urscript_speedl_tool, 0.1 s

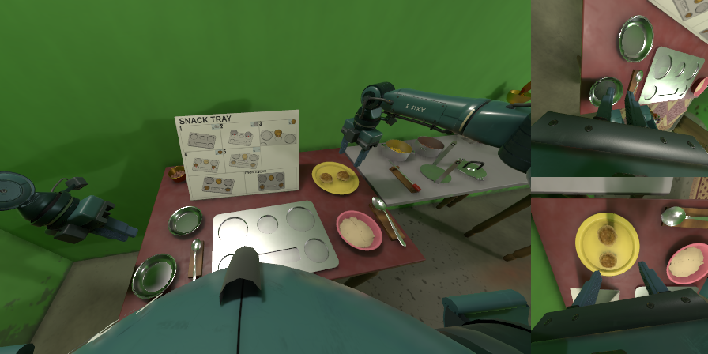R 296 398 482, -1 100 0, 40 0 -92, 66. L -340 410 200, 43 90 8, 89 -44 13, 21. Base. Camera 549, 0 72 69, 100 0 0

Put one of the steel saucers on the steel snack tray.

speedl(in_tool([0.132, -0.069, 0.095, 0.01, 0.00, 0.70]), a=5) # right
rq_move(103) # right
speedl(in_tool([-0.128, -0.157, 0.090, -0.35, 0.01, -0.04]), a=5) # left
rq_move(207) # left
set_base([0.000, 0.000, 0.00])
